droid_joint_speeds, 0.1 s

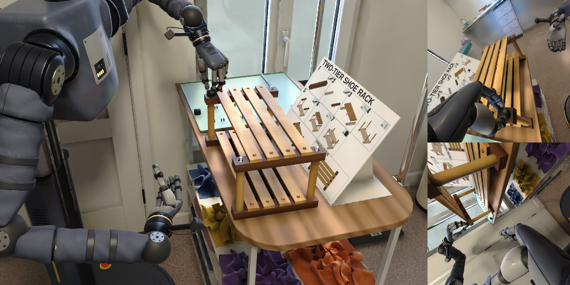R joints -14 32 -14 99 120 -79 55, 290 -99 129, -30 77 56, 24 63 -74, 96, tips 15 -12 123, 21 106 124, 4 106 125, -13 107 122, -28 104 102. L joints 101 91 -114 141 73 -46 13, 363 251 212, -1 0 -100, -76 66 0, 17, tips 15 -31 124, 23 -63 126, 7 -62 125, -9 -40 66, -21 -39 60. Torso joints 817. Base. Camera 524 -968 806, -10 83 -55, 99 12 -1

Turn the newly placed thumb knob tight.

[0.01, 0.00, 0.00, -0.01, 0.00, 0.00, 0.01, 0.00, 0.000, 0.000, 0.000, 0.000, 0.000, 0.000, 0.000, 0.000, 0.000, 0.000, 0.000, 0.000, 0.000, 0.000, 0.000, -0.06, -0.17, 0.12, -0.51, 1.58, -0.02, -2.37, 0.82, 0.000, 0.000, 0.000, 0.000, 0.000, 0.000, 0.000, 0.000, 0.000, 0.000, 0.000, 0.000, 0.000, 0.000, 0.000, -0.001, 0.000, 0.000, 0.00]
